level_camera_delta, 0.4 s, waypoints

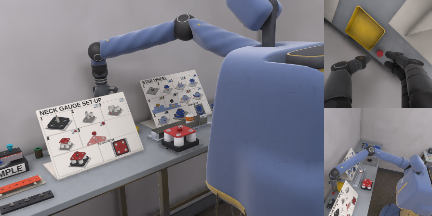R -328 502 1594, -2 99 13, -30 12 -95, 37, tips 0 -30 176, 15 29 178, -15 29 178. Base. Camera 629, -2 29 96, 100 6 0

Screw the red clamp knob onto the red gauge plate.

R482558503499515500501t500501500i500500500m500500500 B500500500
